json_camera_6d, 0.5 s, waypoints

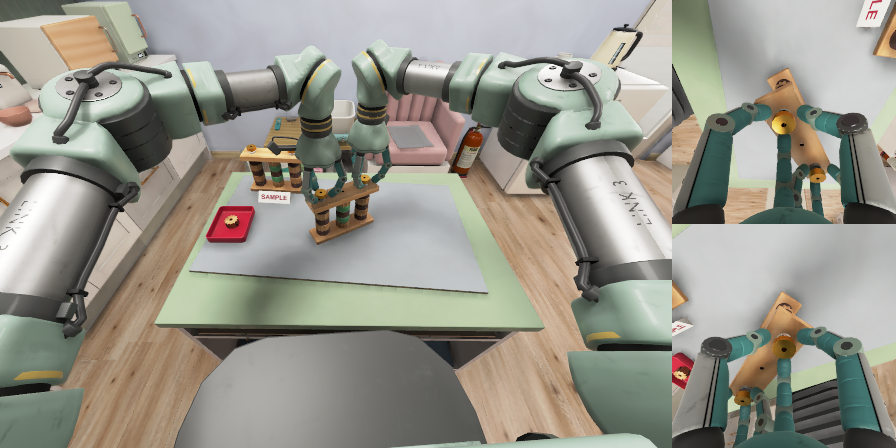R 73 -118 619, 0 68 73, 52 63 -59, 36, tips 0 -26 147, 22 13 147, -22 13 147. L -37 -76 578, 0 69 73, -52 -62 59, 35, tips 0 26 146, 22 -12 147, -22 -13 147. Base. Camera 534, 0 -69 -73
{"right": {"position": [0.073, -0.118, 0.619], "rotation": [0.857, -0.376, 0.354, 0.516, 0.625, -0.585], "gripper": 0.036, "thumb": [0.000, -0.026, 0.147], "index": [0.022, 0.013, 0.147], "middle": [-0.022, 0.013, 0.147]}, "left": {"position": [-0.037, -0.076, 0.578], "rotation": [-0.856, 0.375, -0.355, -0.517, -0.623, 0.588], "gripper": 0.035, "thumb": [0.000, 0.026, 0.146], "index": [0.022, -0.012, 0.147], "middle": [-0.022, -0.013, 0.147]}, "base": [0.000, 0.000, 0.000]}

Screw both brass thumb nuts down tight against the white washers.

{"right": {"position": [0.073, -0.117, 0.618], "rotation": [-0.177, -0.719, 0.672, 0.984, -0.129, 0.121], "gripper": 0.036, "thumb": [0.000, -0.026, 0.147], "index": [0.022, 0.013, 0.147], "middle": [-0.022, 0.014, 0.147]}, "left": {"position": [-0.037, -0.076, 0.578], "rotation": [0.177, 0.714, -0.677, -0.984, 0.128, -0.122], "gripper": 0.036, "thumb": [0.000, 0.026, 0.146], "index": [0.022, -0.012, 0.147], "middle": [-0.023, -0.013, 0.147]}, "base": [0.000, 0.000, 0.000]}
